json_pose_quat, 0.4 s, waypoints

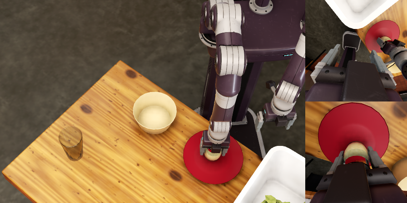R 402 -227 51, -1 0 -100, -13 -99 0, 71. L 413 -42 240, 0 0 -100, 0 -100 0, 94. Camera 1206 -559 1777, -52 6 -85, 10 100 1
{"right": {"position": [0.402, -0.227, 0.051], "rotation": [0.001, 0.998, -0.067, -0.005], "gripper": 0.071}, "left": {"position": [0.413, -0.042, 0.240], "rotation": [0.001, -1.000, 0.000, 0.001], "gripper": 0.094}}

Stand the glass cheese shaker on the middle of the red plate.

{"right": {"position": [0.402, -0.227, 0.043], "rotation": [-0.003, 0.998, -0.067, -0.001], "gripper": 0.061}, "left": {"position": [0.412, -0.043, 0.240]}}
